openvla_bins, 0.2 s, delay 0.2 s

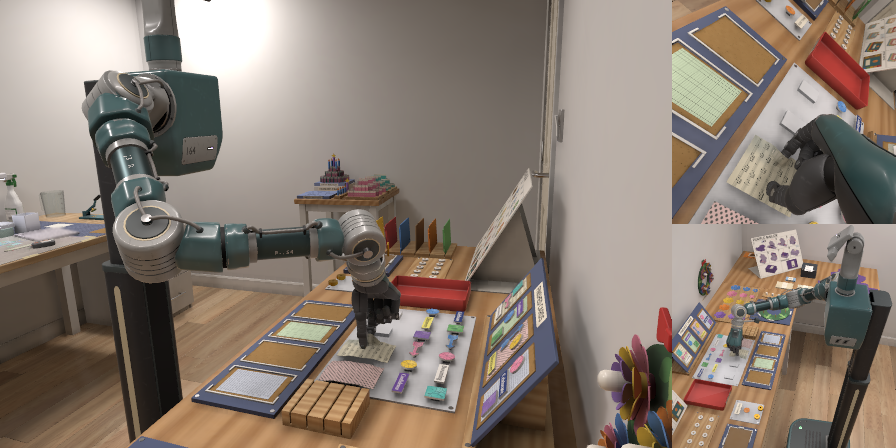R 59 211 884, -2 100 5, 36 -4 93, 16, tips 15 25 125, 15 68 125, 6 43 74, -10 40 66, -22 39 60. Base. Camera 420, -4 -98 -21

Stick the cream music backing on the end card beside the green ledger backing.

129 128 130 128 128 128 17 127 131 128 128 126 128 128 128 128 128 128 128 128 128 128 128 128 128
